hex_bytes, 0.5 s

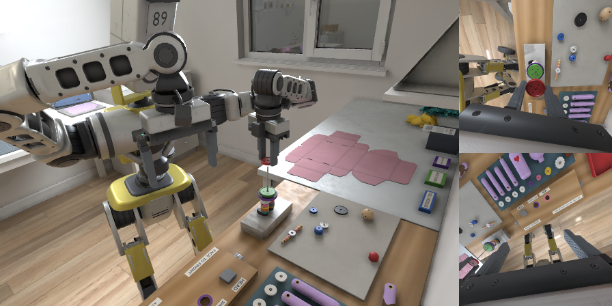R -100 263 463, 0 100 0, -85 0 -53, 110. L 85 374 699, 0 100 0, 57 0 -82, 37. Base. Camera 1369, -3 45 89, 100 6 0

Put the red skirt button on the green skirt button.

8008008008008008000007F97F58E2800800800FFF800800800
